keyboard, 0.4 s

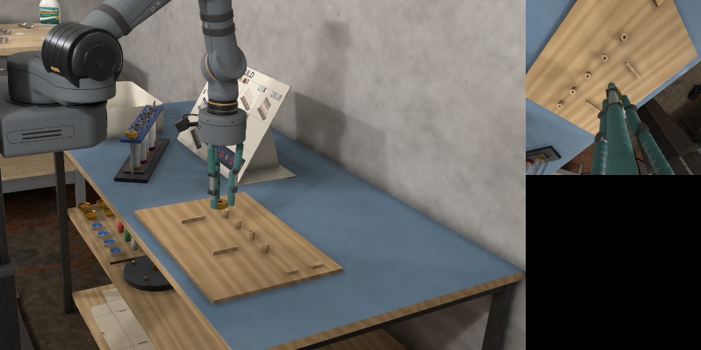R -63 588 1342, 1 100 -1, 47 -1 -88, 30. Base. Camera 693, 2 37 93, 100 -5 0

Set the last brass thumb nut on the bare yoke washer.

> a29 r19 w90 x8
